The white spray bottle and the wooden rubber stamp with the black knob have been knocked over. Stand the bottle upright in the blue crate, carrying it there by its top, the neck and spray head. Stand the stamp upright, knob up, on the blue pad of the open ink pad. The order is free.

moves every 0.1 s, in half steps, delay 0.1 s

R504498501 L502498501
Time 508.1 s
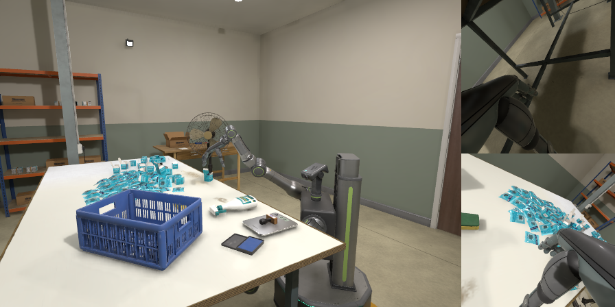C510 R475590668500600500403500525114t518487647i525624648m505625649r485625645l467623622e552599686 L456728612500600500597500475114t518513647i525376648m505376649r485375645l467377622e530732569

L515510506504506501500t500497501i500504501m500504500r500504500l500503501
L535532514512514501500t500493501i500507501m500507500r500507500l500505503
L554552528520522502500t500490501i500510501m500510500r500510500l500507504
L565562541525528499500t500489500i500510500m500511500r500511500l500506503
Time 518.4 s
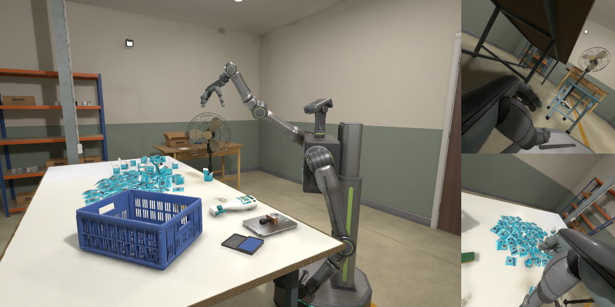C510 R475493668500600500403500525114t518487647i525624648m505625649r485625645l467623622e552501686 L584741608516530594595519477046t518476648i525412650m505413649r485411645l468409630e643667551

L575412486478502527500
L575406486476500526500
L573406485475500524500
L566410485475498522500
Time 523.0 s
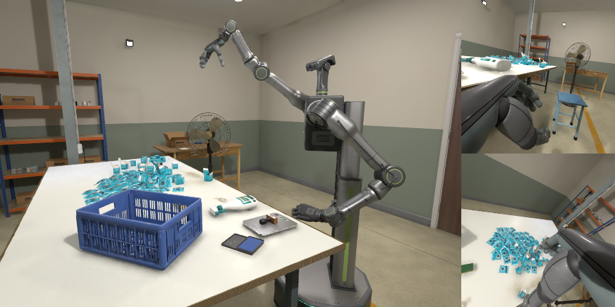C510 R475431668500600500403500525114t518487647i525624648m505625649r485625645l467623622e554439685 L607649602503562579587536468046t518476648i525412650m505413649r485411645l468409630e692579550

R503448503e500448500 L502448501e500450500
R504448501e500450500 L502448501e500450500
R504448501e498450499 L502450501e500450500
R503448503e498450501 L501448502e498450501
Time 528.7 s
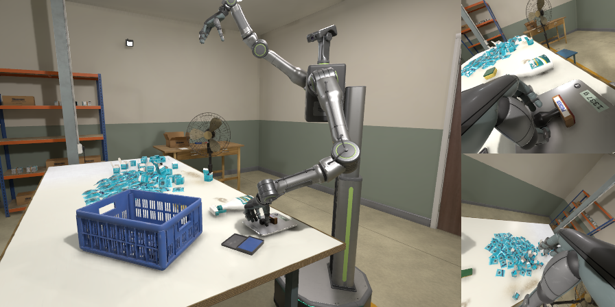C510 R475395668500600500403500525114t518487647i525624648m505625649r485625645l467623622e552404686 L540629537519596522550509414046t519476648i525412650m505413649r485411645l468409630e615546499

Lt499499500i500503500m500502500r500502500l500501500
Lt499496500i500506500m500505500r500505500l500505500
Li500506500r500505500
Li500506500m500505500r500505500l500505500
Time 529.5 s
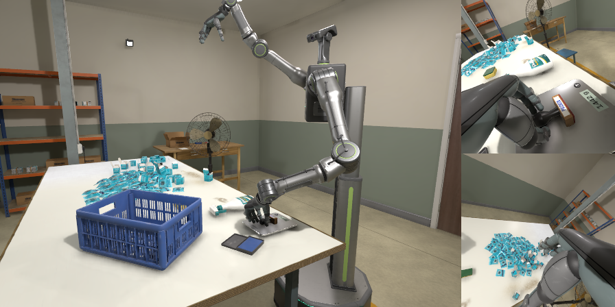C510 R475395668500600500403500525114t518487647i525624648m505625649r485625645l467623622e552404686 L540629536519596521550509414034t519475648i525423650m505422649r485421645l468418630e615546498

Li500506500m500505500r500505500l500505500
Lt499494500i500507500m500505500r500505500l500505500
Lt499494500i500507500m500505500r500505500l500505500
Lt499498500i500502499m500505500r500505500l500505500
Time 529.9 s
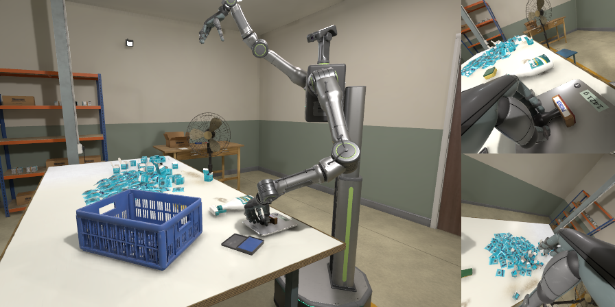C510 R475395668500600500403500525114t518487647i525624648m505625649r485625645l467623622e552404686 L540629537519596521550509414027t519473648i525430650m505428649r485426645l468424630e615546498

Lm500505500r500505500l500505500
Lm500505500r500505500l500505500
Lm500505500r500505500l500505500
Lt499494500m500501500r500506500l500505500
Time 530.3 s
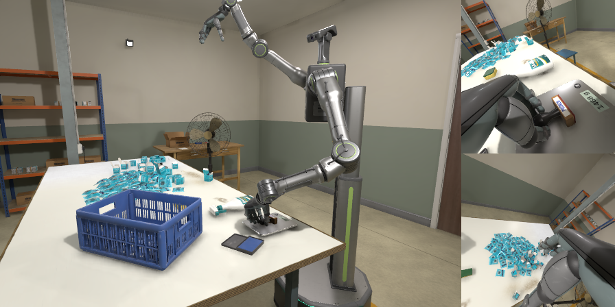C510 R474395668500600500403500525114t518487647i525624648m505625649r485625645l467623622e552404686 L540629537519596522550510414025t519474649i525430649m505433650r485431645l468430630e615546498

Lt499487498i500504499m500501499
Lt500479496i500508498m500503498r500502500
L504504501502498501500t500476494i499510497m500505497
L506488500499496502500i499511496m500507496
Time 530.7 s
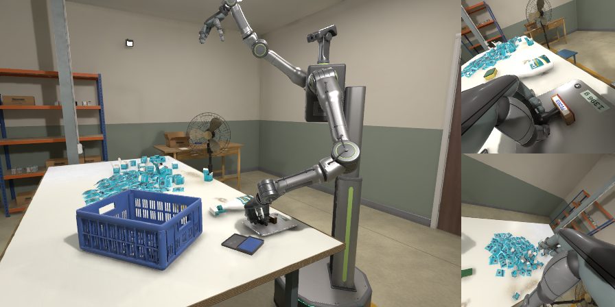C510 R474395668500600500403500525114t518487647i525624648m505625649r485625645l467623622e552404686 L540629537518596522550510414022t519471648i525430649m505433650r485436644l468435630e615547499

L506470500499494504500t500477494i499514495m501509496r499502501l500502500
L506458500495486509500t501481496i499512496m501508497r500504500
L508454502491476516500t500484497i499511497
L510456503486468519500
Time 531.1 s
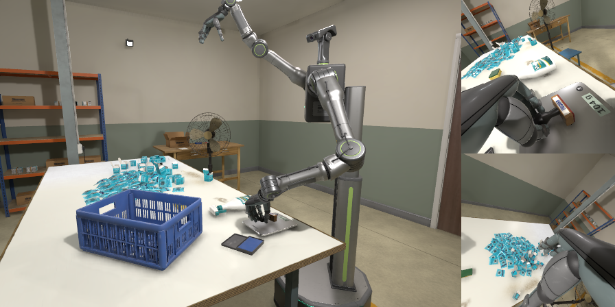C510 R474395668500600500403500525114t518487647i525624648m505625649r485625645l467623622e552404686 L540625537514597521554510417021t519470649i525430650m505433650r485438645l468436630e619544496

L509456505483464522500t501481495
L503456505481464522500t501479495i500512496
L499458502479464521500t501477494i499513496m500508497
L494460500479466521500i499513495
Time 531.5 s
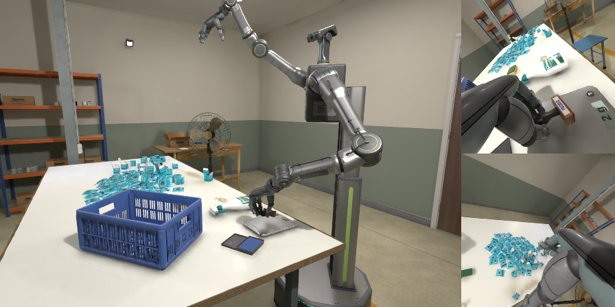C510 R475395668500600500403500525114t518487647i525624648m505625649r485625645l467623622e552404687 L540617536499599512570510429021t519470649i525431650m505433650r485440645l468436630e632538492

L492464500480466519500
L488470499481468517500
L483474495479468517500
L477478492477468514500
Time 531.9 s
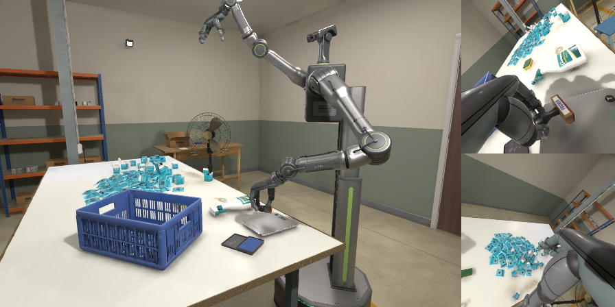C510 R474395668500600500403500525114t518487647i525624648m505625649r485625645l467623622e552404686 L537612535487599498582510443021t519470649i525430650m504433650r485440645l468437630e641537493

L474482490475466514500
L468486489471464513500
L466490488470462512500
L464494488470462510500
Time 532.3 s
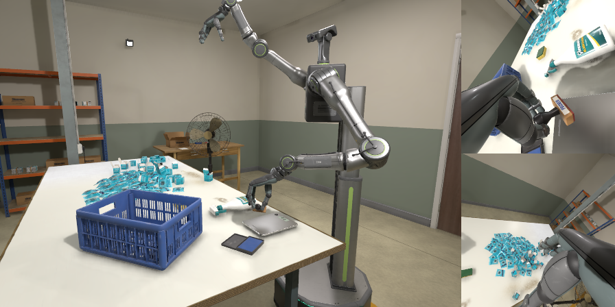C510 R474395668500600500403500525114t518487647i525624648m505625649r485625645l467623622e552404686 L532609533481596481591510459021t519470649i525430650m504433650r485440645l468437630e643543500

L465498486471462508500
L465500484469462506500
L466502482468462503500
L468502481468462503500
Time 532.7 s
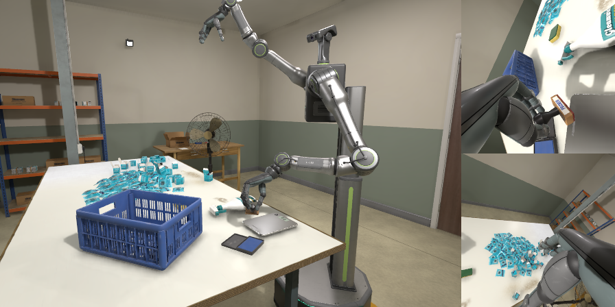C510 R474395668500600500403500525114t518487647i525624648m505625649r485625645l467623622e552404686 L526609529484591461597509479021t519470649i525430650m504433650r485440645l468437630e641554513

L469504477466462501500
L472504473467462499500
L475504472468462497500
L480504469468462495500
